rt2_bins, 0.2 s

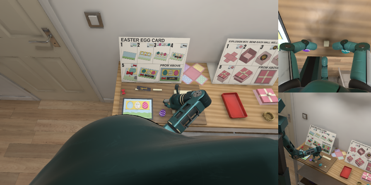R 292 -309 54, 1 -1 -100, -75 -66 0, 46, tips 0 -31 136, 27 16 137, -27 16 137. Base. Camera 91 -21 811, 44 -15 -88, -32 -95 0

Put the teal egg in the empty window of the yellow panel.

0 110 99 128 123 128 129 176 128 128 128 128 128 128 128 128 128 128 128 128
